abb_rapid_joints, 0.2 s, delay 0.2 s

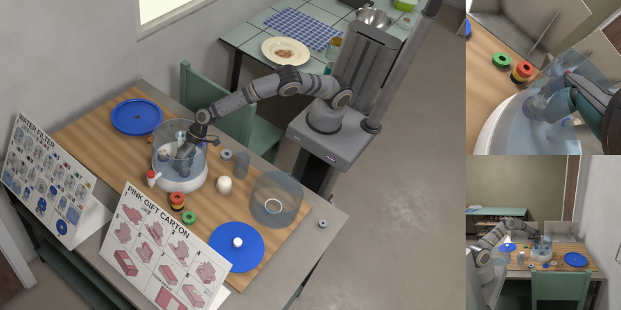R joints 26 58 -17 72 69 32 -73, 575 -288 101, 3 8 -100, 98 -18 2, 27, tips 13 19 104, 19 58 105, 5 58 105. Torso joints 580. Base. Camera 1317 350 1317, -57 -34 -75, -61 78 11
MoveAbsJ [25.6,58.4,-16.8,72.0,68.8,32.2,-73.2], vmax, fine, tool0;
g_MoveTo 26.8;
Set_thumb [13.3,18.9,104.3];
Set_index [19.4,58.4,105.1];
Set_middle [5.3,58.2,104.6];
Set_torso [579.9];
Set_base [0.0,0.0,0.0];

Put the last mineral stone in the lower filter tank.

MoveAbsJ [25.3,57.5,-17.2,72.6,68.5,32.2,-72.3], vmax, fine, tool0;
g_MoveTo 31.6;
Set_thumb [13.0,16.2,104.4];
Set_index [20.1,61.3,105.1];
Set_middle [5.3,61.3,105.1];
Set_base [0.1,0.0,0.0];
